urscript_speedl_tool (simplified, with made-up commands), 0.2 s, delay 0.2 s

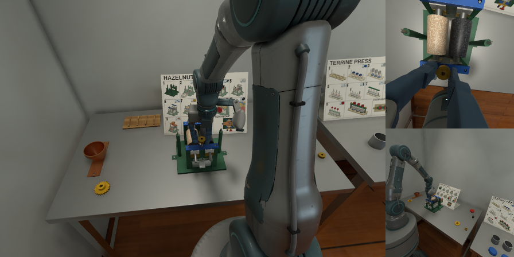R 38 537 529, 0 100 1, 100 0 -7, 28. Base. Camera 713, -1 67 74, 100 2 0

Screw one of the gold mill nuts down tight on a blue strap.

speedl(in_tool([-0.004, -0.002, 0.019, 0.03, -0.04, -0.26]), a=5)
rq_move(255)
set_base([0.000, 0.000, 0.00])
